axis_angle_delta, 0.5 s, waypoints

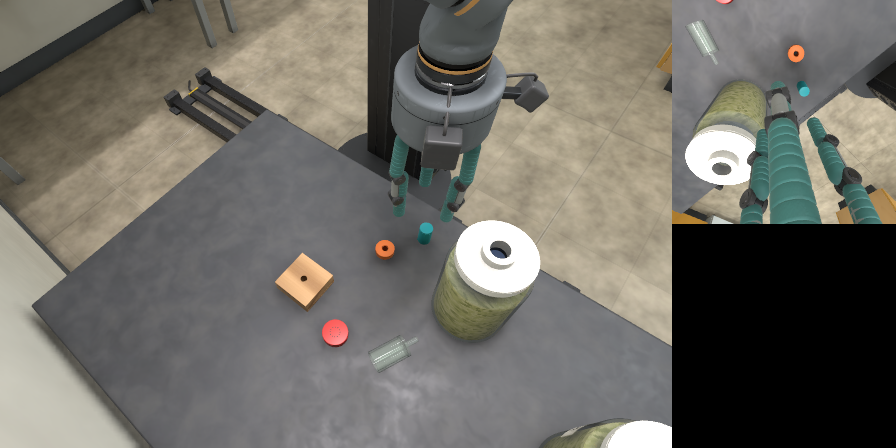R 474 366 217, 1 0 -100, 0 -100 0, 54. Camera 772 501 675, -37 -37 -85, -64 77 -6

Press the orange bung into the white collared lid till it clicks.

position: 0.0 -5.1 -14.4; rotation: 0.50 0.85 -0.16 0.5
